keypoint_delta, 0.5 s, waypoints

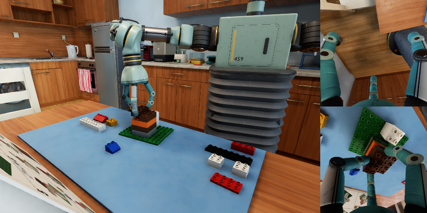R -73 198 585, 11 99 -6, 87 -13 -47, 47, tips 0 -18 141, 37 11 145, -36 11 146. L 526 40 289, 0 100 0, -94 0 34, 142, tips 0 82 147, 71 -41 147, -71 -41 147. Base. Camera 1050, 0 31 95, 100 0 0

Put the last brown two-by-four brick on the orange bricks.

R501507500513499492487503507t500506498i463492485m537492485 L500500500500500500500500500 B500500500
